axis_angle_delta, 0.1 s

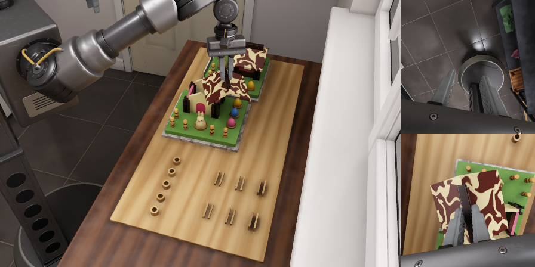R 546 -349 218, -12 -23 -97, -87 49 -1, 13. L 409 290 210, 0 0 -100, 7 -100 0, 40. Camera -116 -1094 1006, 41 55 -73, 80 -60 0

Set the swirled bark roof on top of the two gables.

right position: -1.5 5.9 -0.1; rotation: 0.02 0.02 -1.00 17.0; gripper: 1.1
left position: 0.0 0.0 0.0
